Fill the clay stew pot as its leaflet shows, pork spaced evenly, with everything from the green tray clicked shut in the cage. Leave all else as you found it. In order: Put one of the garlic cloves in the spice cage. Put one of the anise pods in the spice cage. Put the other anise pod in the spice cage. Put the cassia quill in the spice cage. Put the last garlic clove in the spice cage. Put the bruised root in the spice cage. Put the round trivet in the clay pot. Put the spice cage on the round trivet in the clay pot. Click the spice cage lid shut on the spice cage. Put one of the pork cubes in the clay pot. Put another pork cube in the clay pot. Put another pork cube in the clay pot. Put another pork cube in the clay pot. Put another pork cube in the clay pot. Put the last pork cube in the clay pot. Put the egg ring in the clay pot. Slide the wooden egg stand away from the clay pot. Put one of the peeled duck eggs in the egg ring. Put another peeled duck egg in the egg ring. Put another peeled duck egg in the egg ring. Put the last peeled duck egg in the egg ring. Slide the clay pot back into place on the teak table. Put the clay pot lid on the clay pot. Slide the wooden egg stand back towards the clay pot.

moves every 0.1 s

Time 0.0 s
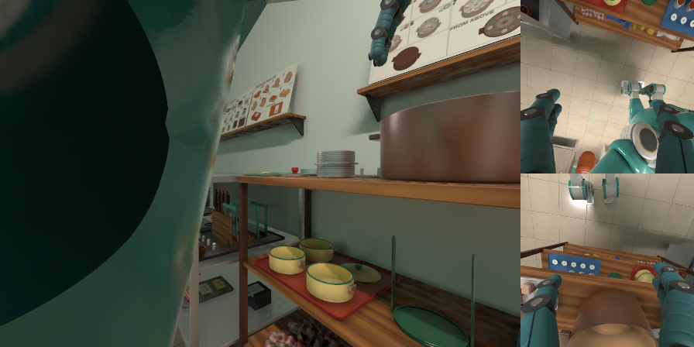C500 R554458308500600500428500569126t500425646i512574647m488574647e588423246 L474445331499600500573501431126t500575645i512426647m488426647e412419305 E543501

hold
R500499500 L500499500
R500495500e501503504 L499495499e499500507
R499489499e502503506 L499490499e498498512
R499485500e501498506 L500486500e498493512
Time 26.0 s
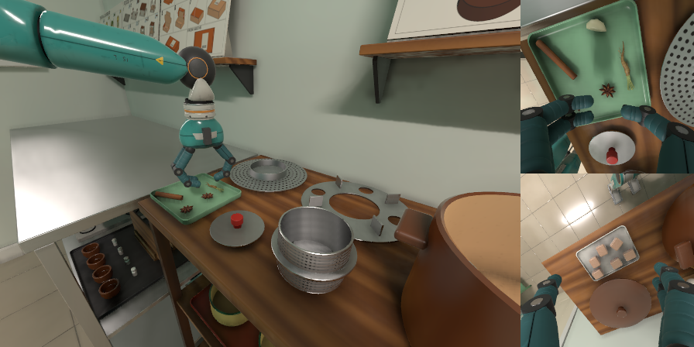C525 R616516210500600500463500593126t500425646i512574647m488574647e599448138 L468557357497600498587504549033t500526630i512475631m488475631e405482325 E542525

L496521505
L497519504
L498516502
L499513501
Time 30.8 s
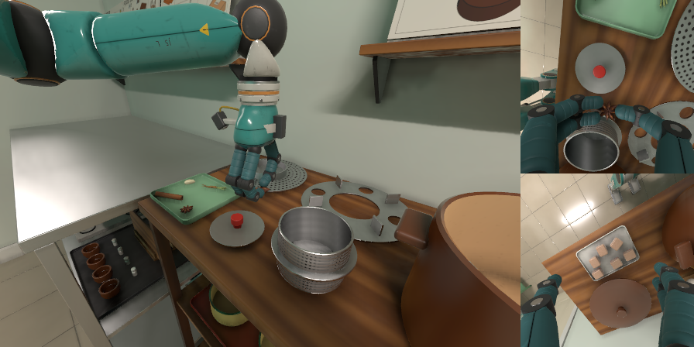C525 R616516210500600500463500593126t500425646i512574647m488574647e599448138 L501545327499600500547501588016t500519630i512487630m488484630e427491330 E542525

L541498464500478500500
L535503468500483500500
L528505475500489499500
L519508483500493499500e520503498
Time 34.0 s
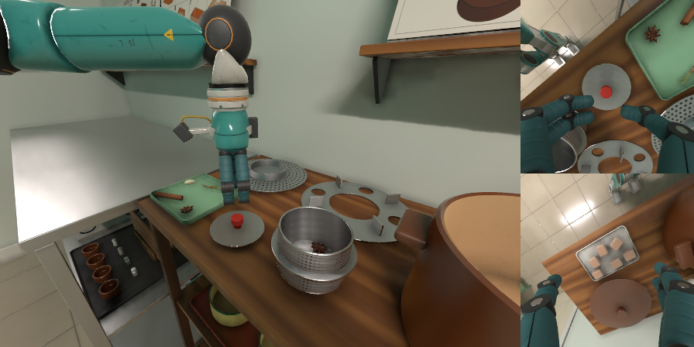C525 R616516210500600500463500593126t500425646i512574647m488574647e599448138 L488548331501600499485501599032t500525629i512476631m488476631e411486327 E542525

L448516534498478499500
L451515532499482500500
L461511525500487501500
L473507517500491500500
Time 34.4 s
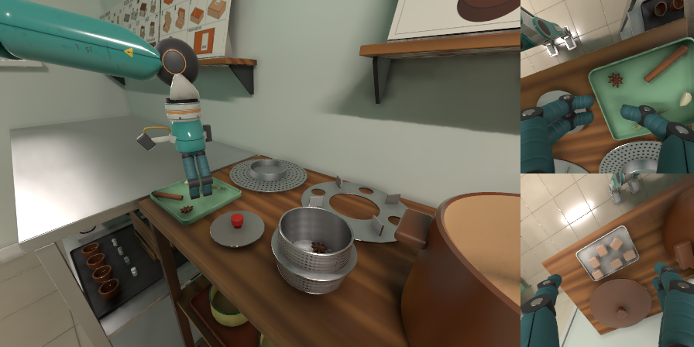C525 R616516210500600500463500593126t500425646i512574647m488574647e599448138 L465555346502600497455503589032t500525629i512476631m488476631e397478321 E542525

L486504509
L495502503
hold
L500500500
L500501499500499500500
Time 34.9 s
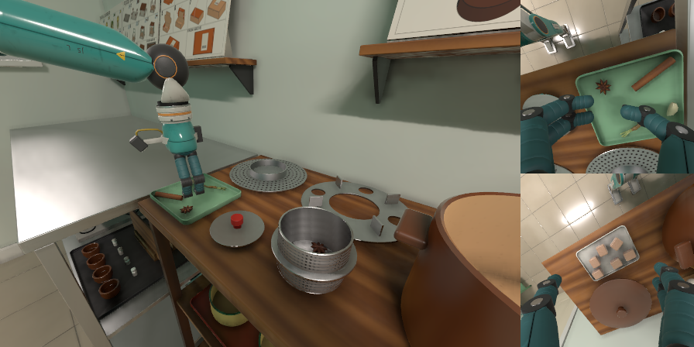C525 R616516210500600500463500593126t500425646i512574647m488574647e599448138 L461556348502600497451503587033t500525629i512476631m488476631e395477320 E542525

L498506497500494500500
L495511495499488500500
L494514494499486500500
L495514494500486500500
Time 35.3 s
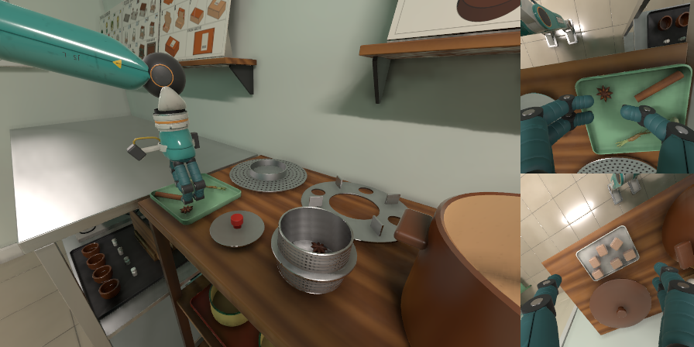C525 R616516210500600500463500593126t500425646i512574647m488574647e599448138 L459560347502600497439504579033t500525629i512476631m488476631e394478319 E542525

L495514495500489501500
L497513497500493500500
L498512499500496500500
L498510501
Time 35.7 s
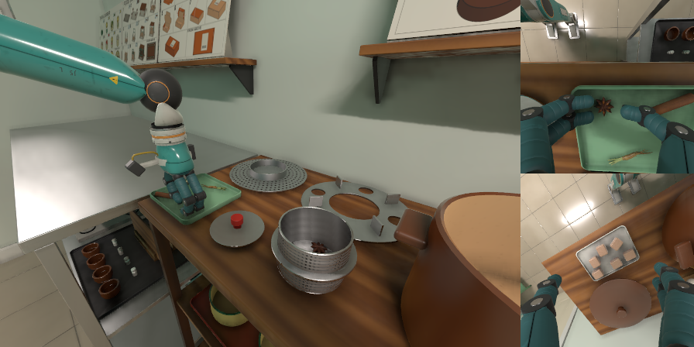C525 R616516210500600500463500593126t500425646i512574647m488574647e599448138 L458566345502600497430503572033t500525629i512476631m488476631e393480318 E542525

L499506501
hold
hold
Lt500494500i500505500m500505500
hold
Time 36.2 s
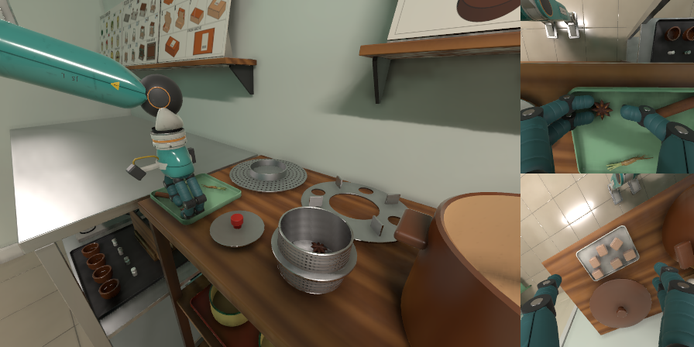C525 R616516210500600500463500593126t500425646i512574647m488574647e599448138 L457567345502600497430503571031t500524629i512476631m488476631e393481318 E542525

L500501500i500505500m500505500
Lt500497500i500505500m500505500
Li500505500m500505500
Lt500498500i500505500m500505500
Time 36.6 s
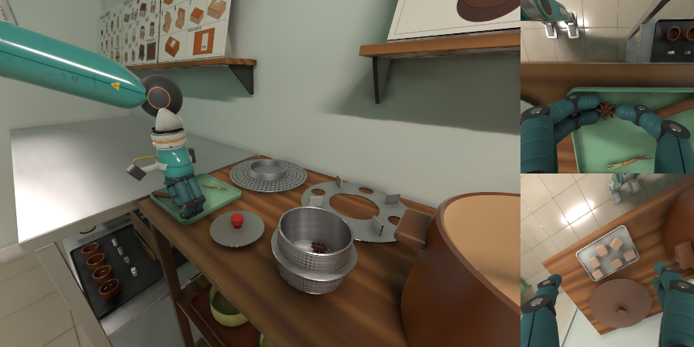C525 R616517210500600500463500593126t500425646i512574647m488574647e599448138 L457567345502600498430503571019t500519629i512483631m488482631e393481318 E542525

Lt500502500i500500499m500501500
L500501500t500500499i500501499m500501499
Lt500498498
Lt500497499i500503499m500503499
hold
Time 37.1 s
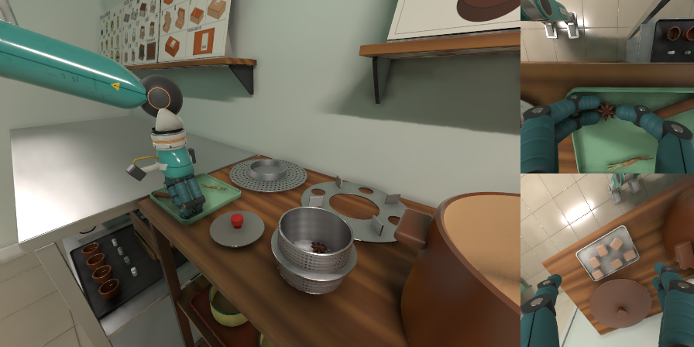C525 R616517210500600500463500593126t500425646i512574647m488574647e599448138 L457567345502600498430503571018t500519628i512484630m488484630e393481318 E542525

Li500503499
Lt500497499
L500498500
L500493500
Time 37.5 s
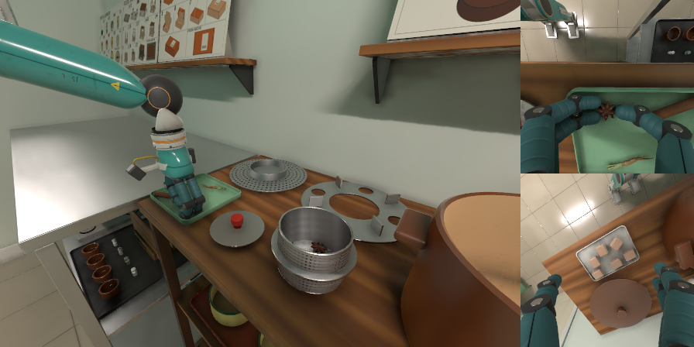C525 R616517210500600500463500593126t500425646i512574647m488574647e599448138 L457567345502600498430503571017t500519629i512485630m488484631e393481318 E542525

L503487498
L509484495i500502500m500503499
L519482489500502500500
L533479480500505500500
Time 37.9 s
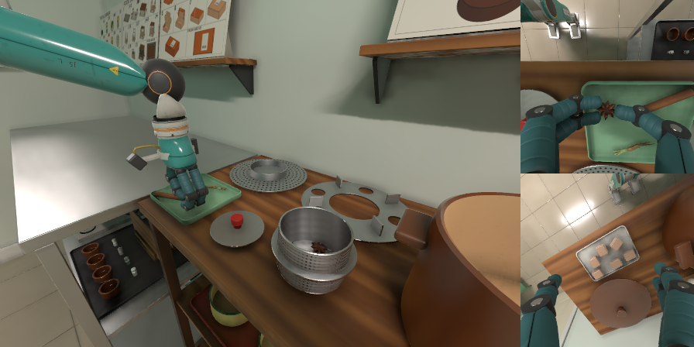C525 R616516210500600500463500593126t500425646i512574647m488574647e599448138 L461560343502600498431503572016t500518629i512485630m488485631e394479319 E542525

L543477474500509500500i500502499
L547476472501513501500
L548477471501517501500
L549478470501520500500
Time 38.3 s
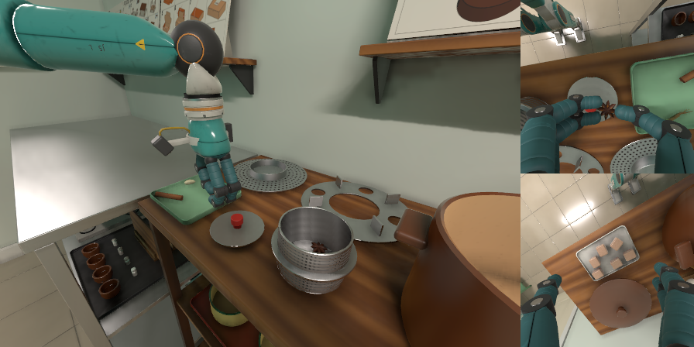C525 R616516210500600500463500593126t500425646i512574647m488574647e599448138 L481550331501600499445502584016t500518629i512486630m488485631e407486325 E542525

L549482470501521500500
L551487471501521501500
L551494472501519501500
L549499475501516501500
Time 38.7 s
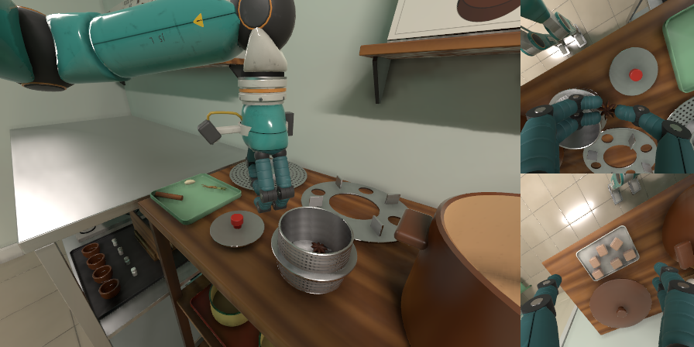C525 R616516210500600500463500593126t500425646i512574647m488574647e599448138 L503545318500600500473500596016t500518629i512486630m488485631e430493330 E542525

L542503479500512500500
L533505484500508500500
L522508490500505500500
L511511495
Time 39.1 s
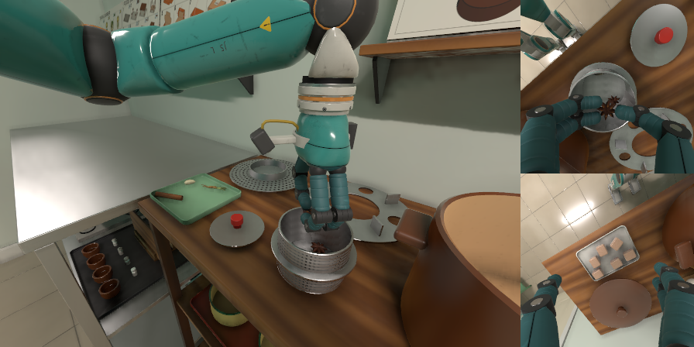C525 R616516210500600500463500593126t500425646i512574647m488574647e599448138 L518547311499600500487500599016t500518629i512486630m488485631e447497330 E542525

L504511499
hold
L499501500
hold
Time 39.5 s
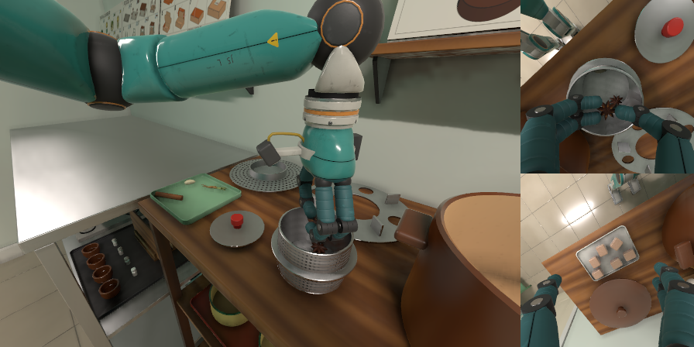C525 R616516210500600500463500593126t500425646i512574647m488574647e599448138 L519550311500600500487500599016t500518629i512486630m488485631e447498329 E542525

L500500500
Lt500499500m500501500
Lt500499500i500501500m500501500
Lt500501500i500498500m500499500
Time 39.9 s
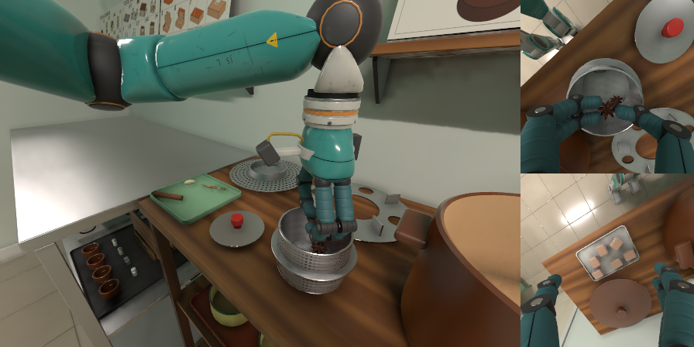C525 R616516210500600500463500593126t500425646i512574647m488574647e599448138 L519550311500600500487500599016t500518629i512486630m488485631e447498329 E542525

Lt500503500i500497500m500497500
Lt500505500i500495500m500495500
Li500494500m500494500
Lt500502500
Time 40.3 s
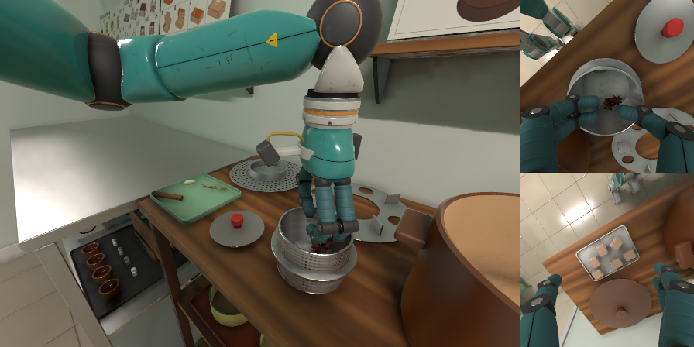C525 R616516210500600500463500593126t500425646i512574647m488574647e599448138 L519550311500600500487500599024t500523629i512481630m488481631e447498329 E542525

hold
hold
hold
L500496500t500497500i500501500m500501500
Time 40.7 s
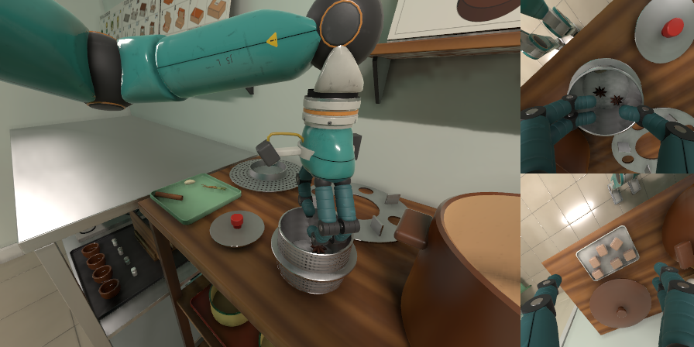C525 R616516210500600500463500593126t500425646i512574647m488574647e599448138 L519550311500600500487500599028t500523629i512479630m488478631e447498329 E542525

L500489500t500495499i500503499m500503499
L495485502500501500500t500498500i500501500m500501500
L486489508500502500500t500496499i500503499m500503499
L474495516499503500500t500501501i500500501m500501501
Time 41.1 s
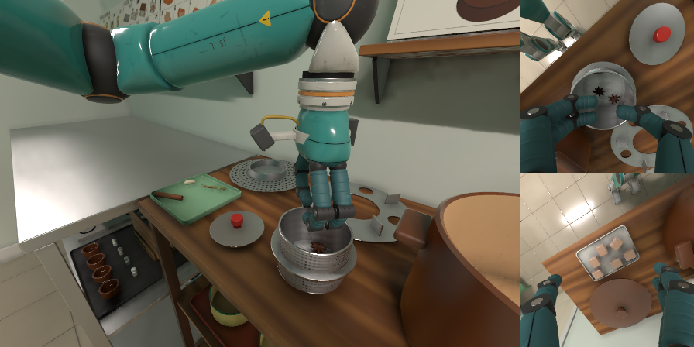C525 R616517210500600500463500593126t500425646i512574647m488574647e599448138 L516545312500600500488500599022t500519629i512480630m488480630e444496330 E542525

L461500525498505500500t500499500i500502500m500502500
L452503530498507500500t500502501i500499501m500500501
L449505531499508500500m500499500
L449506532499509501500i500499500m500499500
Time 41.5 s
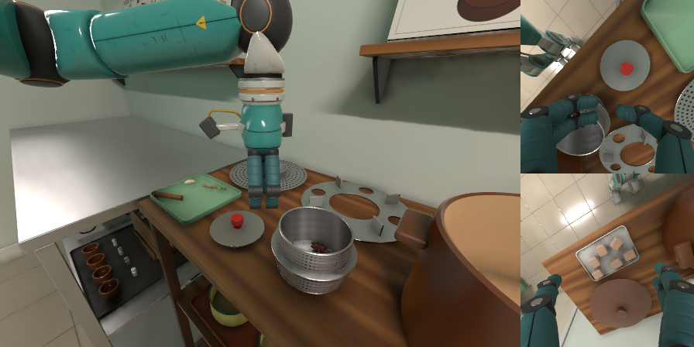C525 R616516210500600500463500593126t500425646i512574647m488574647e599448138 L497546324500600498498502600022t500520629i512481631m488481631e423490330 E542525

L450507533498510501500
L451509533498509500500
L451511533498509500500
L451512533498509500500
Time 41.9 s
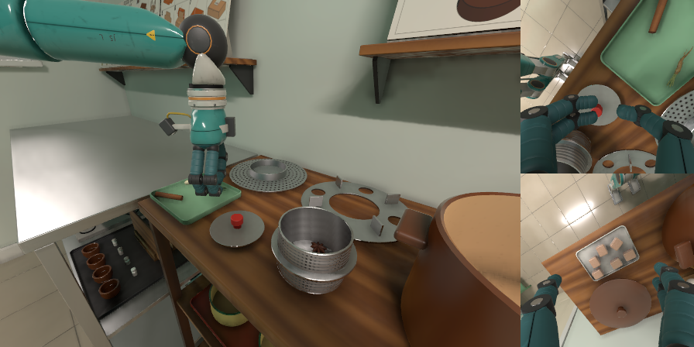C525 R616516210500600500463500593126t500425646i512574647m488574647e599448138 L475549338499600495512505599023t500520630i512480630m488480631e404481325 E542525

L451512534498509500500
L453511533499509500500
L455510531499508500500
L461508527499506500500
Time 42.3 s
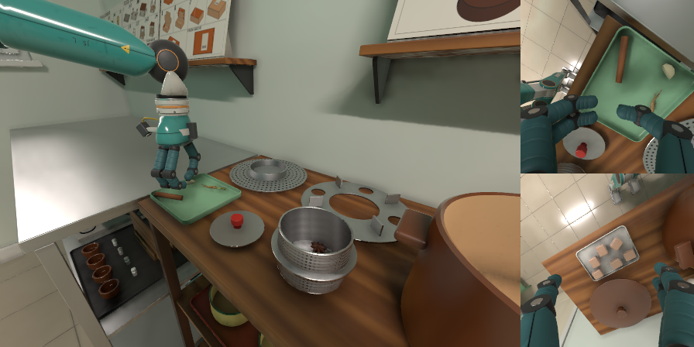C525 R616516210500600500463500593126t500425646i512574647m488574647e599448138 L455554353498600492524508597023t500520630i512480630m488480631e395474320 E542525

L472505520500504500500
L483503512500502500500
L492502505
hold
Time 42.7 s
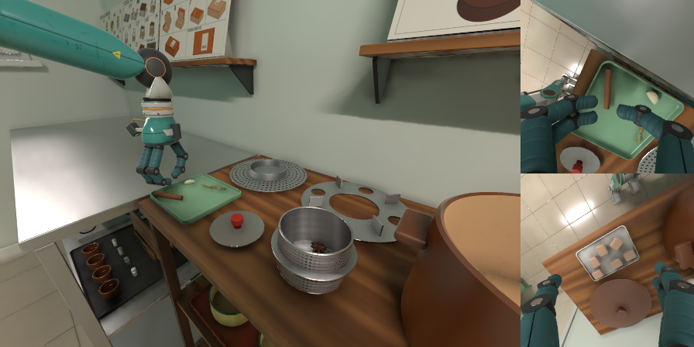C525 R616516210500600500463500593126t500425646i512574647m488574647e599448138 L446556359498600491528509596023t500520630i512480630m488480631e393473319 E542525

hold
hold
hold
L497509501
L494519501500499500500
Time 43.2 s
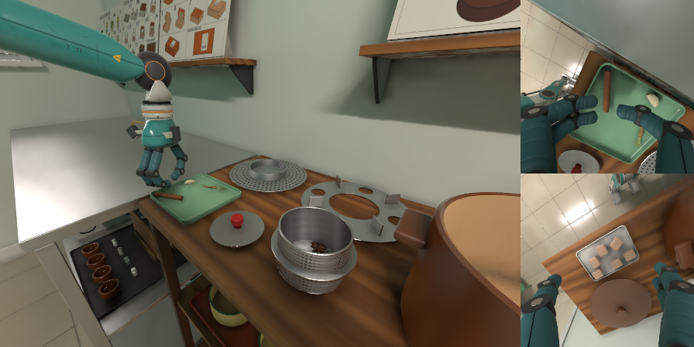C525 R616517210500600500463500593126t500425646i512574647m488574647e599448138 L445558359498600492528509596023t500520630i512480630m488480631e393473319 E542525

L494523501
L496520502e503508502
L499515503
L502510505
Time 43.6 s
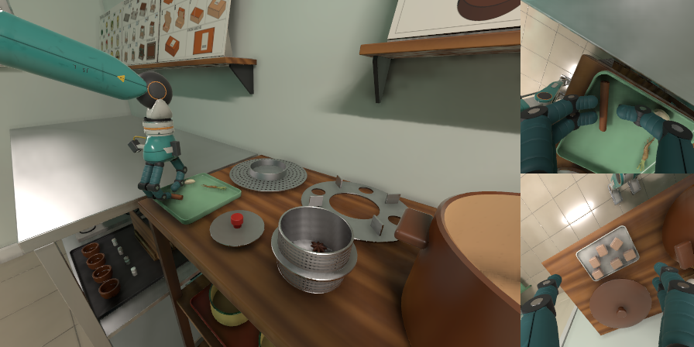C525 R616516210500600500463500593126t500425646i512574647m488574647e599448138 L444566360498600491527509596023t500520630i512480630m488480631e394477319 E542525

L502504504
hold
hold
Li500500501
hold
hold
L499501500
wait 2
Lt500495500i500505501m500505500
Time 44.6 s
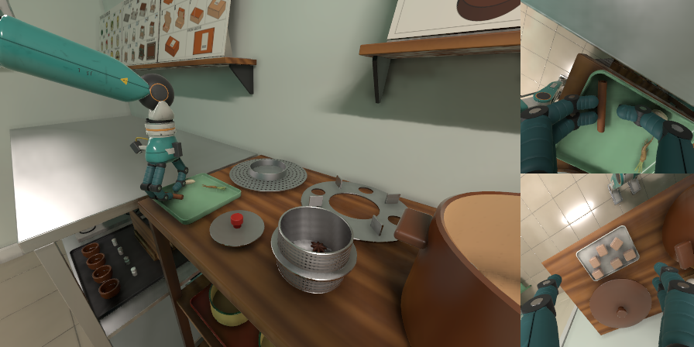C525 R616516210500600500463500593126t500425646i512574647m488574647e599448138 L444566360498600491527509596023t500521630i512481630m488480631e395478320 E542525

Li500505500
Lt500495500i500505500m500505500
L500501500t500497500i500505500m500505500
Lt500497500i500505500m500505500
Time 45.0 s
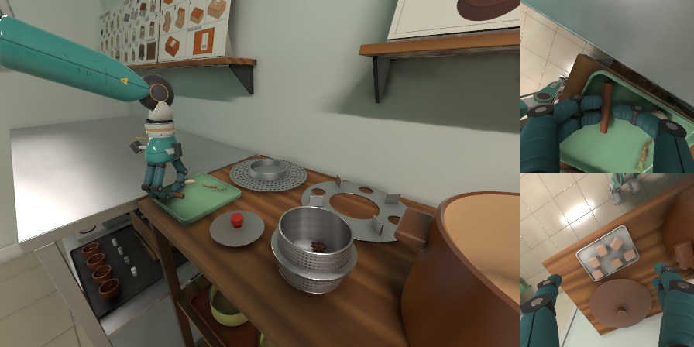C525 R616516210500600500463500593126t500425646i512574647m488574647e599448138 L444566360498600491527509596012t500515630i512487631m488486631e395478320 E542525

Lt500497500i500505500m500505500
Lt500496500i500505500m500505500
Lt500501500i500505500m500506500
Lt500500499i500501499m500501499
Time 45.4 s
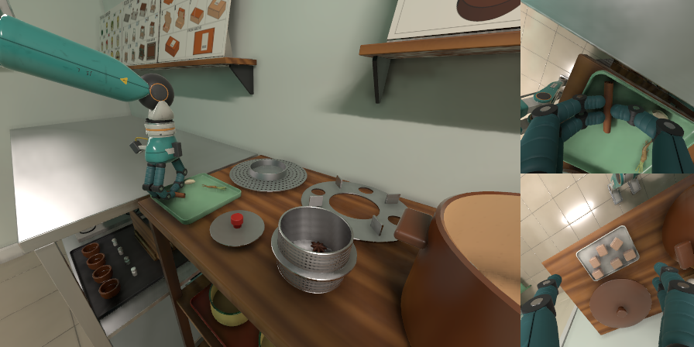C525 R616516210500600500463500593126t500425646i512574647m488574647e599448138 L444566360498600491527509596006t500513631i512490631m488491632e395478320 E542525

Lt500497497i500502498m500502498
hold
Lt500496498i500502499
Lm500502499
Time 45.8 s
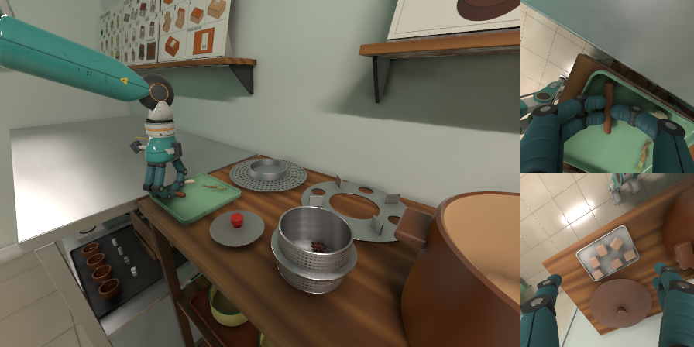C525 R616516210500600500463500593126t500425646i512574647m488574647e599448138 L444566360498600491527509596005t500513629i512490630m488491631e395478320 E542525

hold
L500501500
L500497500
L500491500
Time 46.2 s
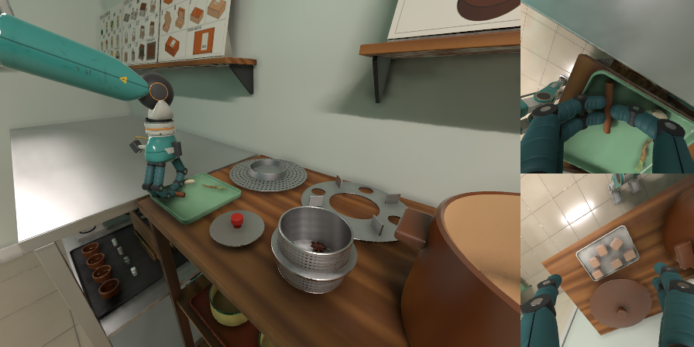C525 R616516210500600500463500593126t500425646i512574647m488574647e599448138 L444565360498600491527509596004t500512629i512490630m488491631e395478319 E542525

L505486497
L513484491
L526483482500503500500
L541482472500509499500
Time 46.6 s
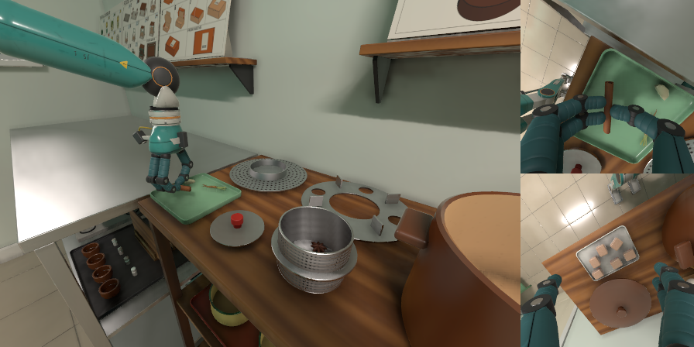C525 R616516210500600500463500593126t500425646i512574647m488574647e599448138 L452558355498600492530508595004t500512629i512490630m488491631e395475320 E542525

L550481466501516499500
L552482464501520499500
L552482464501523498500i500502499m500503498
L552482464502525498500
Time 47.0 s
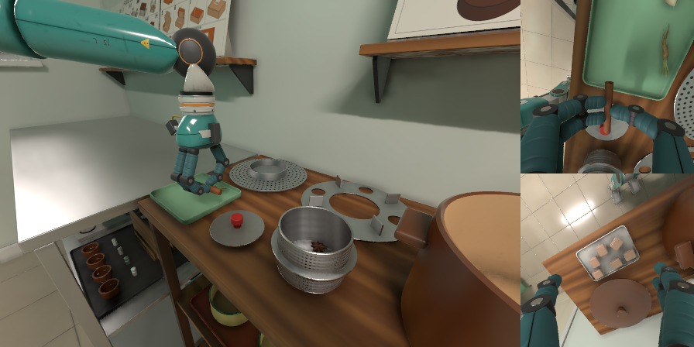C525 R616516210500600500463500593126t500425646i512574647m488574647e599448138 L475550339498600495558505581004t500512629i512491630m488491631e403479324 E542525

L552481464502526498500
L552480464502527498500
L552483464501527499500
L554490464501526499500
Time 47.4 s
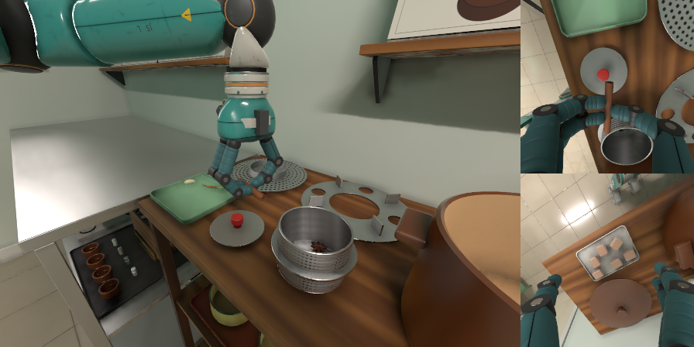C525 R616516210500600500463500593126t500425646i512574647m488574647e599448138 L498543324499600498585502552004t500512629i512491630m488491631e421486330 E542525

L553498467501523499500
L547504471502519499500
L537509477501514499500
L526511484500510499500
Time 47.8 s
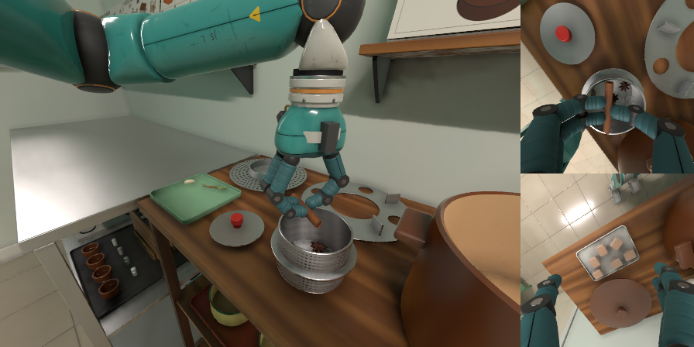C525 R616516210500600500463500593126t500425646i512574647m488574647e599448138 L516545312499600500596501528004t500512629i512491630m488491631e443493331 E542525

L515514492500505499500
L506517497
L501515499500500500500
L500508500
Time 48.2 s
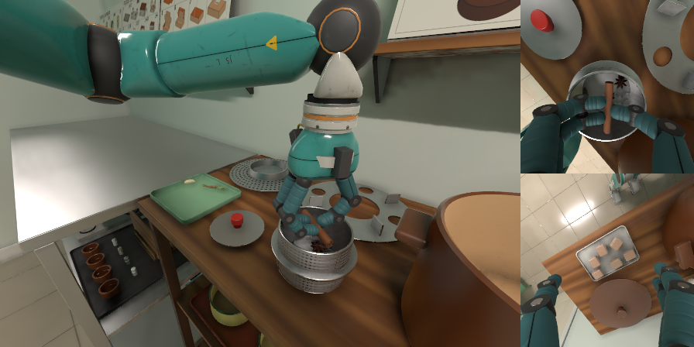C525 R616516210500600500463500593126t500425646i512574647m488574647e599448138 L519551311500600500597500525004t500512629i512491630m488491631e447496330 E542525

hold
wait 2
Lt500499500i500501500m500502499
Lt500500499i500501500m500501500
Lt500502500i500498500m500498500
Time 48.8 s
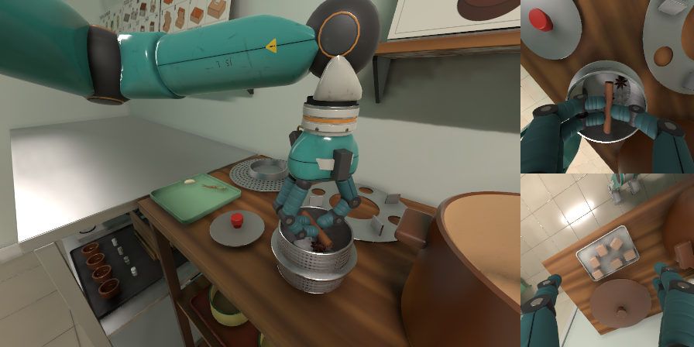C525 R616516210500600500463500593126t500425646i512574647m488574647e599448138 L519551311500600500597500525005t500513629i512491630m488491631e447497330 E542525

Lt500503500i500497500m500497500
Lt500504500i500495500m500495500
Li500494500m500494500
Lt500502500
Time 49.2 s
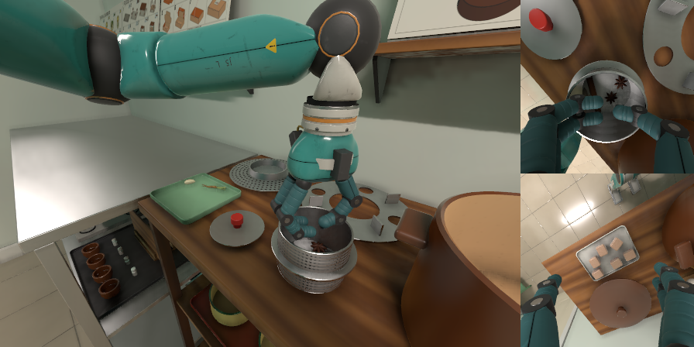C525 R616516210500600500463500593126t500425646i512574647m488574647e599448138 L519551311500600500597500525013t500516629i512486630m488486631e447497330 E542525

hold
hold
hold
L500495500t500505501i500495500m500495500
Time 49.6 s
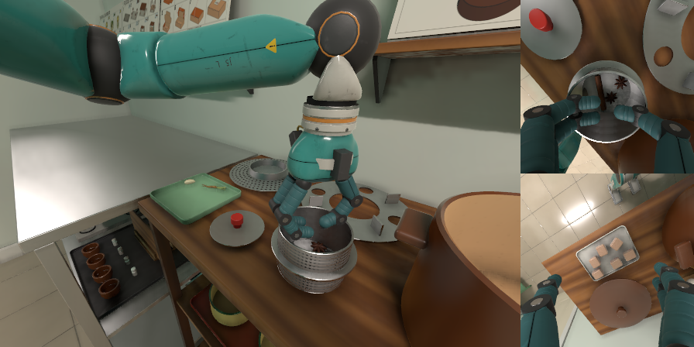C525 R616516210500600500463500593126t500425646i512574647m488574647e599448138 L519551311500600500597500526016t500517629i512483630m488484631e447497330 E542525

L499487500
L493483506501501500500
L484485516501503500500
L473488526500507501500
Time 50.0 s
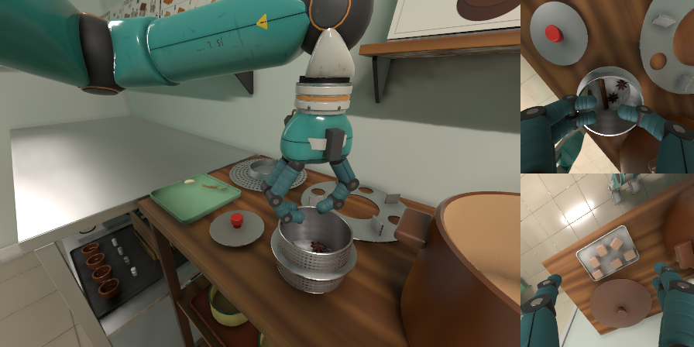C525 R616516210500600500463500593126t500425646i512574647m488574647e599448138 L515545314500600501597500524026t500522630i512479630m488479631e443493331 E542525

L462490536500512501500
L455492542501517501500
L453496544501519502500
L453502543501520502500
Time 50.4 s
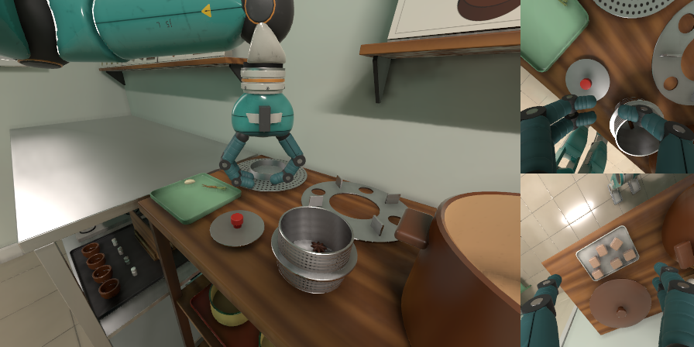C525 R616516210500600500463500593126t500425646i512574647m488574647e599448138 L497542331498600502600502501026t500522630i512479630m488479631e424484331 E542525

L453508542501522502500
L453513541501523502500
L453517541501523502500
L453518541501522502500
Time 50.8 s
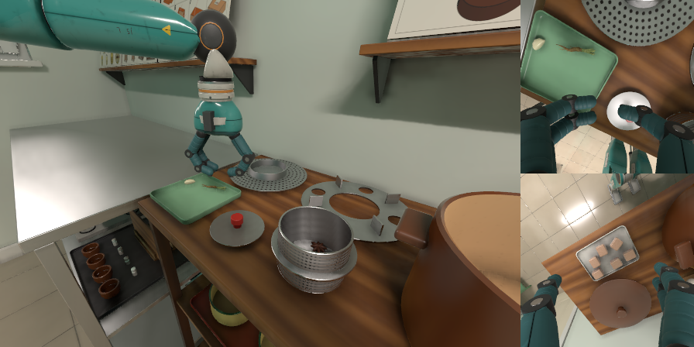C525 R616516210500600500463500593126t500425646i512574647m488574647e599448138 L477547349496600503595505469026t500522630i512479630m488479631e408477327 E542525

L453516541501521503500
L454513541501520502500
L457511540501518502500
L463509534501514502500
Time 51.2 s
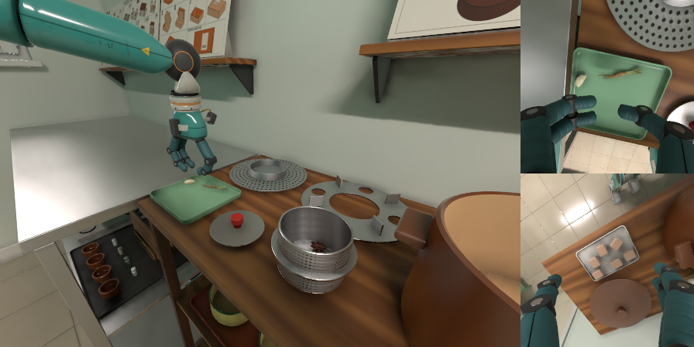C525 R616516210500600500463500593126t500425646i512574647m488574647e599448138 L457553367494600505582508443026t500522630i512479630m488479631e401474324 E542525

L473506525500509501500
L484503515500505501500
L493501507
L499501501501501500500
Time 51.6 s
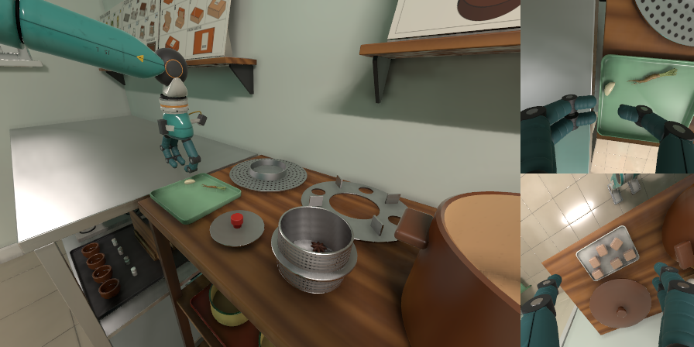C525 R616516210500600500463500593126t500425646i512574647m488574647e599448138 L449555374493600505576509435026t500522630i512479630m488479631e400474323 E542525

hold
hold
L503508503500504500500
L506517506500508500500
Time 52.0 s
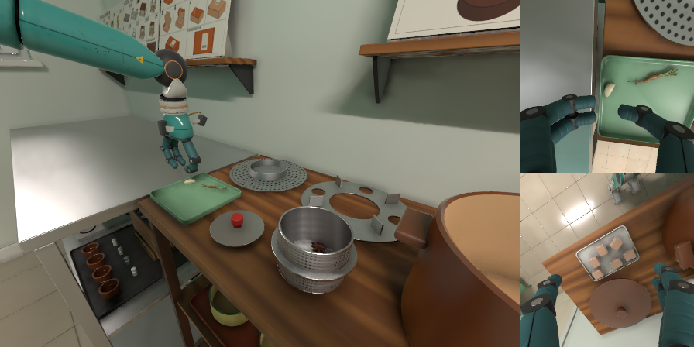C525 R616516210500600500463500593126t500425646i512574647m488574647e599448138 L449556375494600506574509433026t500522630i512479630m488479631e401475323 E542525

L506522505500507500500
L505520503500505500500
L505515498
L507509493
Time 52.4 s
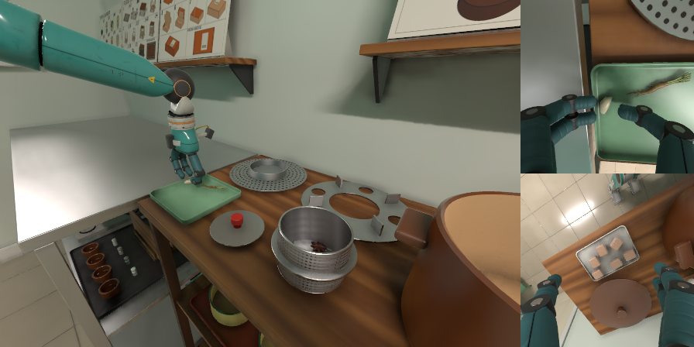C525 R616516210500600500463500593126t500425646i512574647m488574647e599448138 L451564376494600506569508428026t500522630i512479630m488479631e404481325 E542525

L508505491
L507504492
L505502496
L502501499
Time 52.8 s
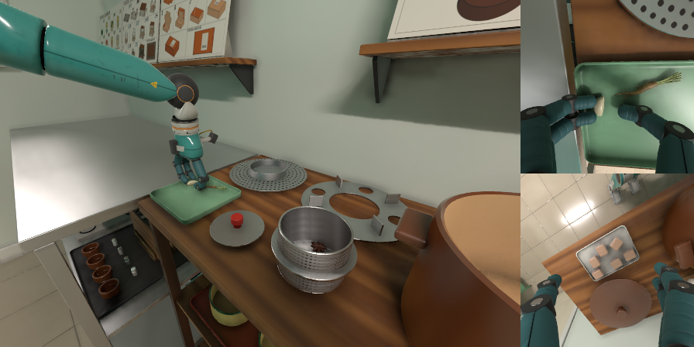C525 R616516210500600500463500593126t500425646i512574647m488574647e599448138 L454566373494600506569509428026t500522630i512479630m488479631e404482325 E542525

hold
hold
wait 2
L500501500
hold
